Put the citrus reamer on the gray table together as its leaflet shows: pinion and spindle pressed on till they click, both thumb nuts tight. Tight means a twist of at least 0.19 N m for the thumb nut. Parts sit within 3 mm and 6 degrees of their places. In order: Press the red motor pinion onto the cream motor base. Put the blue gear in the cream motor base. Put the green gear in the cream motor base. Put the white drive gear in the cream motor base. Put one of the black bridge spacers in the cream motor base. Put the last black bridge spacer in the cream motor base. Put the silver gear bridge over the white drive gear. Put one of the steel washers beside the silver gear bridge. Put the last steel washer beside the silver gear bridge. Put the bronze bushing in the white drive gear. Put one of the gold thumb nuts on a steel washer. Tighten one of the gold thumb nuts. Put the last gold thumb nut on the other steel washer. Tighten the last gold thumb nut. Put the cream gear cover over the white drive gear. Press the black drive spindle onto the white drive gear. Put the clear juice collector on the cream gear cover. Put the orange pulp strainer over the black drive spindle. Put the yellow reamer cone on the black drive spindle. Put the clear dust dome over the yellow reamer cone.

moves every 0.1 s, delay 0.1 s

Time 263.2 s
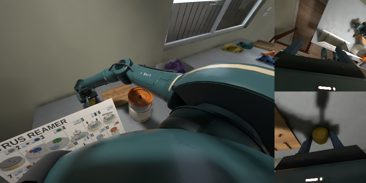C547 R412642352484596521421500438052e487555327 L360534265500600500573500568110e379512200 E458548

R500500500500500500460
R500500500500500500490
R500500500500500500490
R500500500500500500490
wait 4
R500490500
R501479500
R506468500500503500500
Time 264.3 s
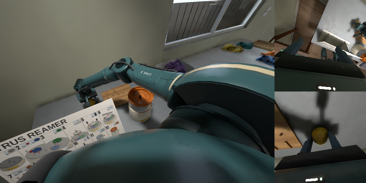C547 R412638352484596521421500438052e488552329 L360534265500600500573500568110e379512200 E458548

R513461499500506500500
R523457497500510499500
R532457495499514499500e526459520 Le500501500
R538460495499517499500
R542462495500519499500
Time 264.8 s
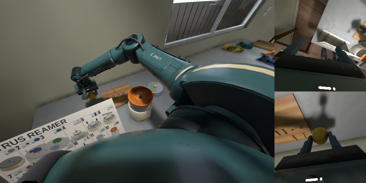C547 R425616350488596524410500456052e500532340 L360534265500600500573500568110e379512200 E458548

R543467494500520499500
R543469494500520499500
R542472494499519499500
R542475494499519499500
R543477494500520499500
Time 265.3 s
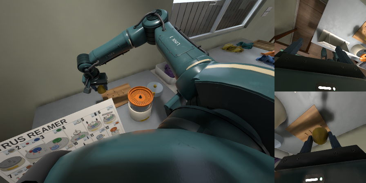C547 R448600347497597526400500490052e518519345 L360534265500600500573500568110e379512200 E458548

R543478494500520499500
R542480494500520499500
R542482493500520499500e532487500
R542484493500519499500e533489499
R543485493500520499500e535492498
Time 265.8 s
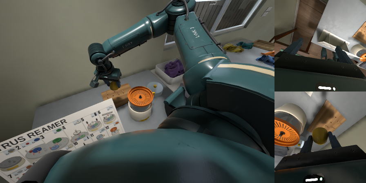C547 R470590343506596526403499526052e536512346 L360534265500600500573500568110e379512200 E458548

R543487494499520499500e535496497
R543489494499520499500e536499496
R542492493500519500500e536502495
R542495493500519500500
R542499493500520499500
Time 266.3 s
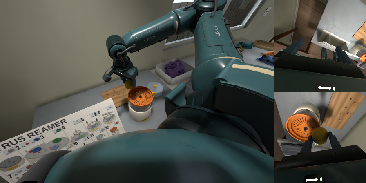C547 R493584339514597522419499558052e556512343 L360534265500600500573500568110e379512200 E458548

R540503493500519499500
R534509494500516499500e531521495
R528514495500513499500
R518518497500509499500
R509518499500505500500
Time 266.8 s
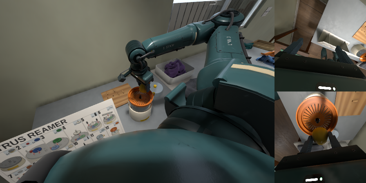C547 R509590336521596517437500578052e570522340 L360534265500600500573500568110e378512200 E458548

R503511499
hold
R500500500
hold
R499500500
R492501496
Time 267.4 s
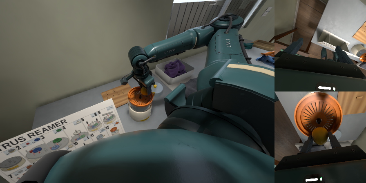C547 R510593336521596516439500579052e570523341 L360534265500600500573500568110e379512200 E458548

R485502491
R483506490
R485508492
R492506495499500501500
hold
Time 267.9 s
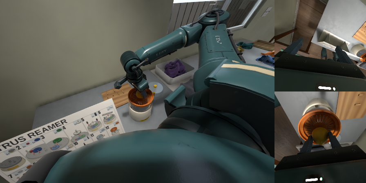C547 R503596332521596516439500579052e560521344 L360534265500600500573500568110e379512200 E458548

hold
R500500500
hold
R500502500
R500504500501500499500
R500505501
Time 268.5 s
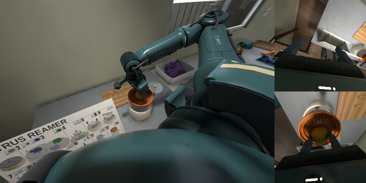C547 R503597332521596516439500579052e560521344 L360534265500600500573500568110e378512200 E458548

R500505501
R500505500
R500505500
R500505500
R500505500
